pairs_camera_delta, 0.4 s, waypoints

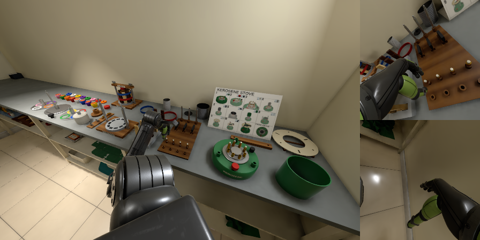R 317 933 281, -1 93 37, 88 -17 45, 96, tips 15 -12 123, 21 106 124, 4 106 125, -13 107 122, -28 104 102. L -87 96 741, 0 82 57, -22 55 -80, 34, tips 15 -22 125, 24 -71 125, 6 -71 125, -10 -40 66, -21 -39 60. Base. Head 66 35. Camera 1437, 0 -82 -57

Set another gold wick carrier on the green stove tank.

R: position x=+0 y=+0 z=+0 rotation rx=+0.0 ry=+0.0 rz=+0.1 thumb thumb_x=+0 thumb_y=+0 thumb_z=+0 index index_x=+0 index_y=+0 index_z=+0 ring ring_x=+0 ring_y=+0 ring_z=+0 | L: position x=+1 y=+1 z=+2 rotation rx=+0.0 ry=+0.0 rz=+0.1 grip=+1 thumb thumb_x=+0 thumb_y=+0 thumb_z=+0 index index_x=+0 index_y=+0 index_z=+0 middle middle_x=+0 middle_y=+0 middle_z=+0 ring ring_x=+0 ring_y=+0 ring_z=+0 little little_x=+0 little_y=+0 little_z=+0 | base forward=+0 left=+0 turn_left=+0.0
